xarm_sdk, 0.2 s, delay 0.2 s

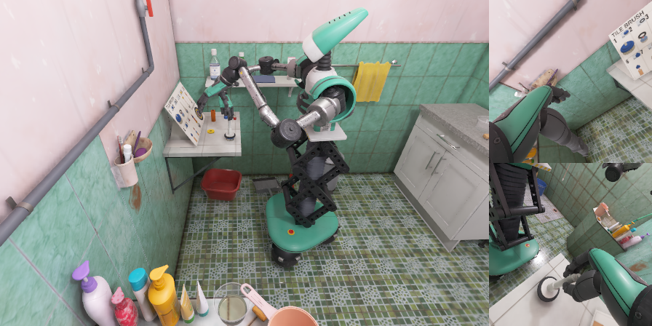R 488 -168 972, -4 -1 -100, -34 94 1, 8, tips 14 33 124, 24 54 124, 7 58 125, -10 41 58, -22 41 53. L 537 205 1195, 0 0 -100, -100 0 0, 96, tips 15 12 123, 21 -106 124, 4 -106 125, -13 -107 122, -28 -104 102. Base. Camera 435 1240 1660, -2 -81 -59, -100 2 1
right.set_servo_cartesian([487.9, -167.6, 971.9, 179.6, -2.1, -160.4])
right.set_gripper_position(70)
right.move_thumb(14.3, 33.3, 124.0)
right.move_index(23.7, 54.4, 124.5)
right.move_middle(6.7, 58.2, 125.2)
right.move_ring(-9.5, 40.9, 58.4)
right.move_little(-21.6, 40.6, 52.9)
left.set_servo_cartesian([537.5, 204.5, 1194.9, 179.8, -0.1, -90.0])
left.set_gripper_position(850)
left.move_thumb(15.1, 12.0, 123.1)
left.move_index(21.1, -105.7, 124.2)
left.move_middle(4.0, -106.2, 125.3)
left.move_ring(-12.5, -106.9, 121.5)
left.move_little(-28.1, -104.4, 102.2)
base.move(0.0, 0.0, 0.0)

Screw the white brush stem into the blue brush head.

right.set_servo_cartesian([489.4, -168.9, 970.3, 179.2, -2.0, -208.3])
right.set_gripper_position(0)
right.move_thumb(15.4, 42.3, 121.0)
right.move_index(22.7, 52.5, 124.2)
right.move_middle(6.3, 51.1, 122.2)
right.move_ring(-10.5, 41.9, 56.4)
right.move_little(-21.6, 41.6, 50.9)
left.set_servo_cartesian([537.7, 203.3, 1195.1, 179.8, 0.0, -90.0])
base.move(-0.1, -0.2, 0.0)
